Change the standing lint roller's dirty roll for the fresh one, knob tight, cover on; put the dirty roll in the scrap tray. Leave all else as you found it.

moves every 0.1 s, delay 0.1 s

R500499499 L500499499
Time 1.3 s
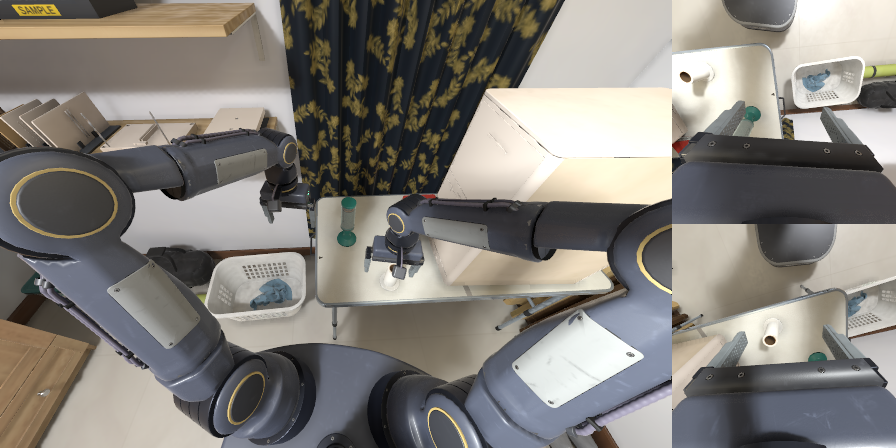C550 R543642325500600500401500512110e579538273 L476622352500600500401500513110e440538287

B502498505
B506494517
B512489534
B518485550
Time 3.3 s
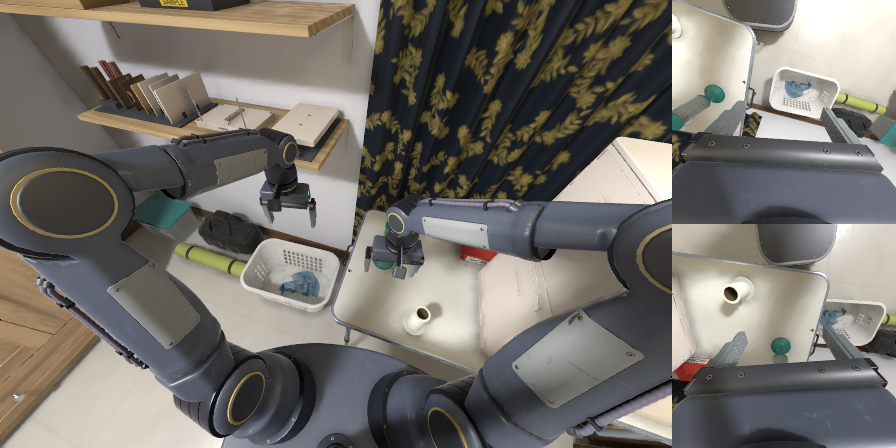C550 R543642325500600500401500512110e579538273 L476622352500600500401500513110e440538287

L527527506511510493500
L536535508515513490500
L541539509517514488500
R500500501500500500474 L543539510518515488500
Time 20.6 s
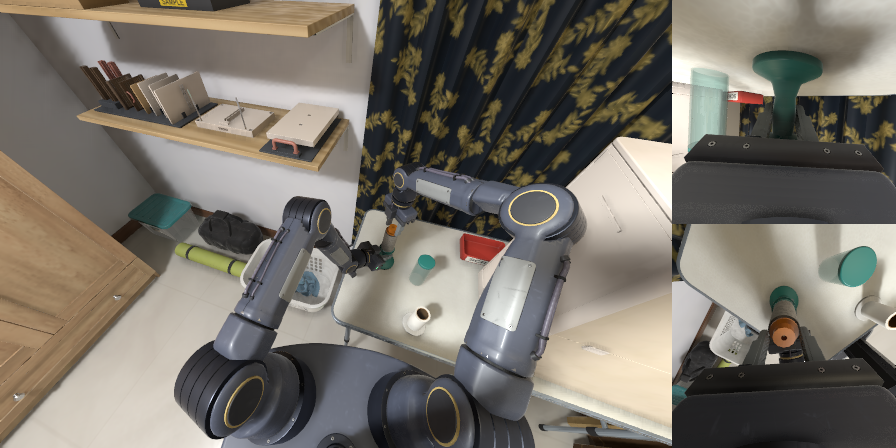C550 R557657375499600500533500406044e589569310 L560697377577545545450500587031e490598335

R500499500500558500500
R499499499500558500500
R499499499500558500500
R499499499500558500500
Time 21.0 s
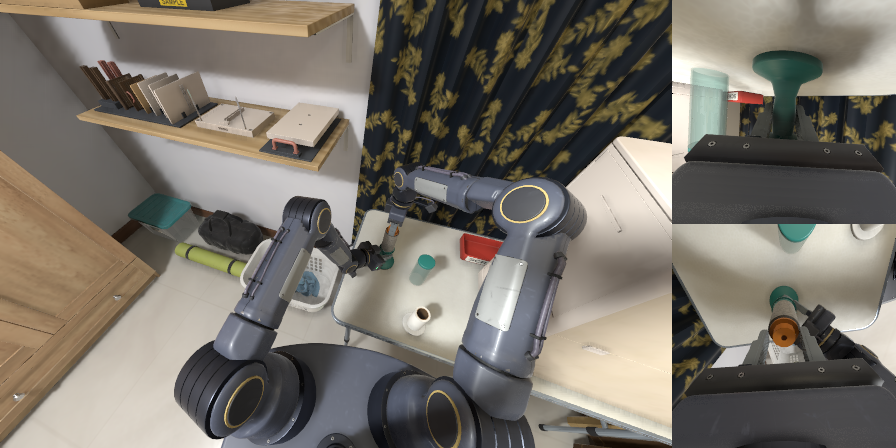C550 R557657375499600500451500413044e584565309 L560697377577545545450500587031e490598335

R500499499500557500500
R500499499500559500500
R500499499500559500500
R500499499500558500500
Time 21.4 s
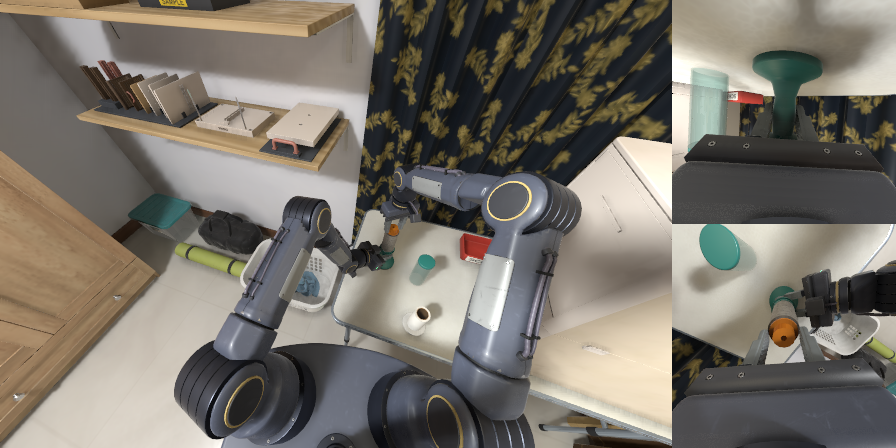C550 R557657375500600501402500479044e578562308 L560697377577545545450500587031e490598335

R500499499499559500500e487497501
R499500499500558500500
R499500499500558500500
R499499499500558500500
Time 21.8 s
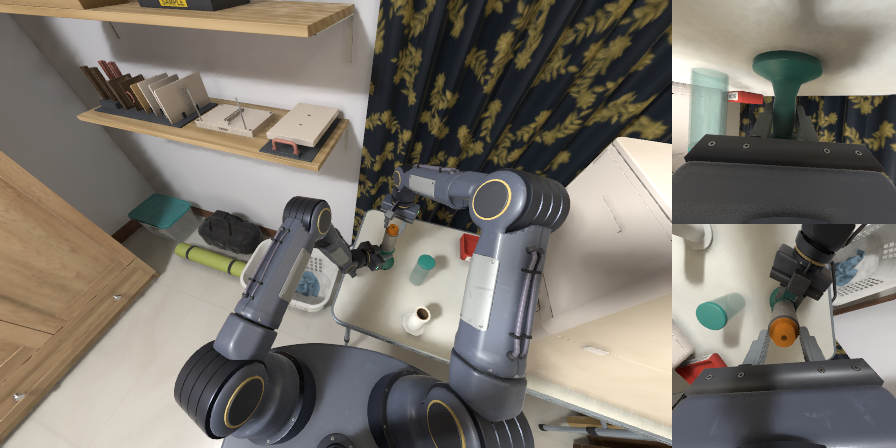C550 R557658375500600500420500560044e572560308 L560697376577545545450500587031e490598335

R500499500500558500500
R500499499500558500500
R500499499500558500500
R500500499500558500500
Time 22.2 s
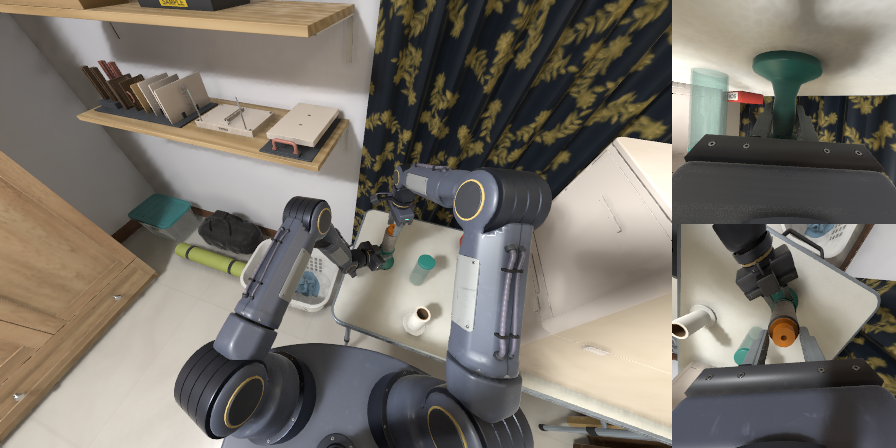C550 R557657375500600500491500600044e565558308 L560697377577545545450500587031e490598335

R500500499500559500500
R500499499500558500500
R499499499500558500500
R499500499500557500500e484502501
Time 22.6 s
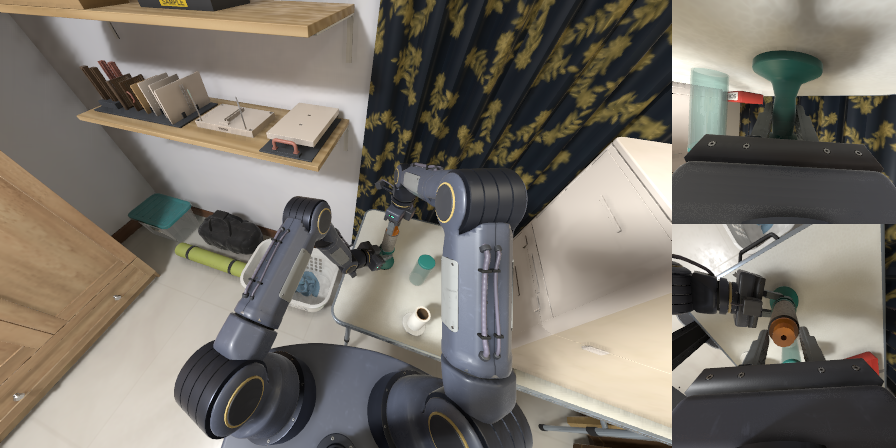C550 R557657375500600500570500572044e557558308 L560697377577545545450500587031e490598335

R500499499500554500460
R500499499500534499460
R499499499500513499460
R500500499500502500462
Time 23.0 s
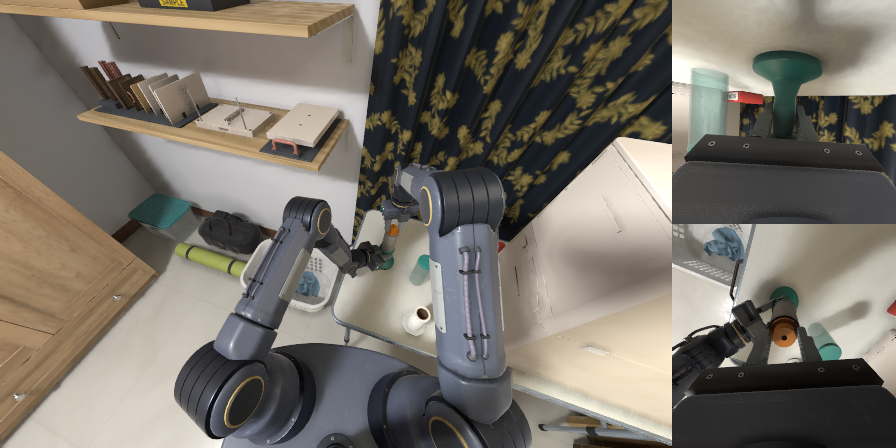C550 R557657375500600500598500518032e551558308 L560697377577545545450500587031e490598335

hold
hold
hold
hold
R500499499500478500500
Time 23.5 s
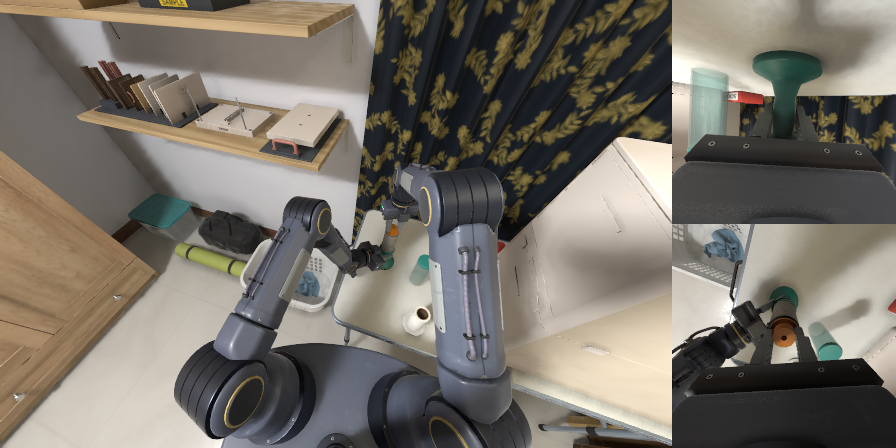C550 R557657375500600500598500517030e550558308 L560697377577545545450500587031e490598335

R500499499500456500500
R500499499500445500500
R500499499500445500500
R500499499500445500500
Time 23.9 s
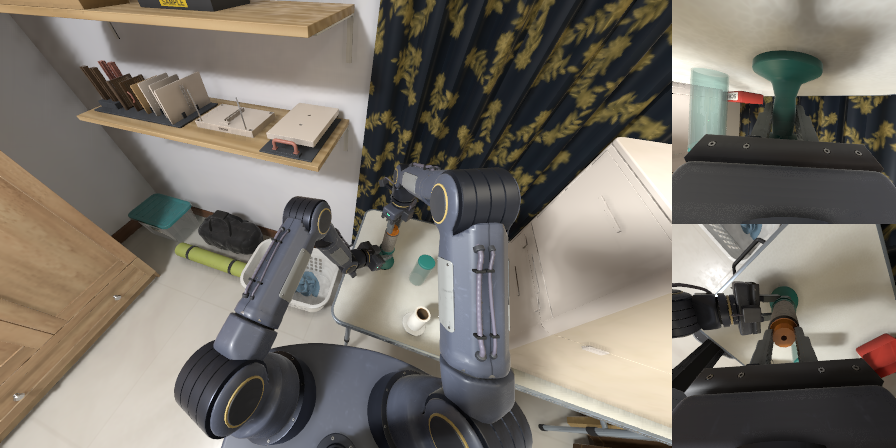C550 R557657375500600500571500571030e555558308 L560697376577545545450500587031e490598335

R500499499500446500500
R500499499500445500500
R500499499500444500500
R500499499500446500500
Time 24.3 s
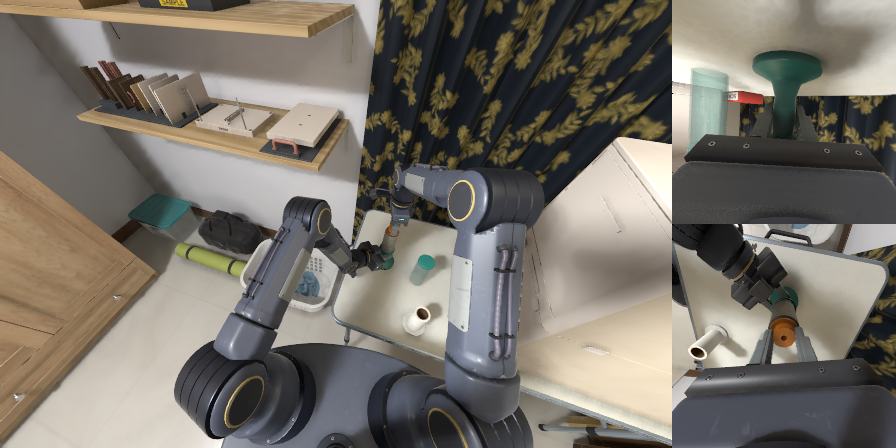C550 R557657375500600500499500600030e562558308 L560697376577545545450500587031e490598335

R500499499500446500500
R500499499500446500500e520506502
R500499499500446500500
R500499499500445500500
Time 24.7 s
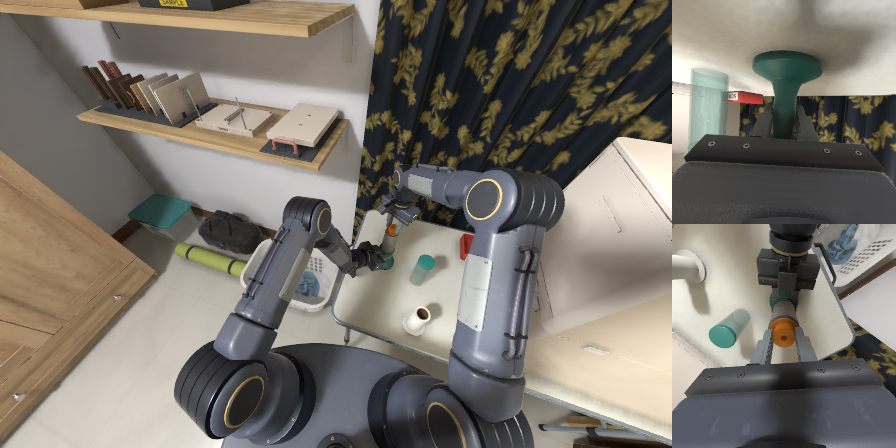C550 R557657375500600500428500569030e569559308 L560697376577545545450500587031e490598335

R499500499500446500500 L499502499
R499500499500446500500
R499500499500446500500
R499500499500445500500
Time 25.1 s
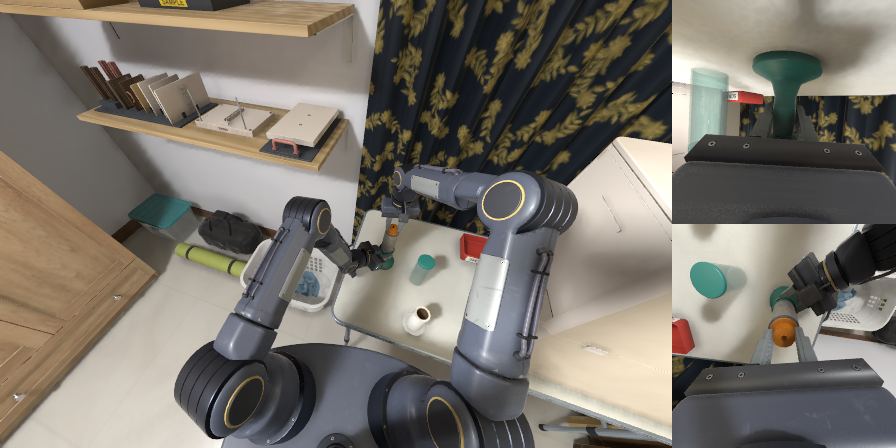C550 R557657375500600500400500497030e576561308 L560697377577545545450500587031e490598335

R499500499500445500500
R499500499500445500500
R499500499500445500500
R499500499500446500500
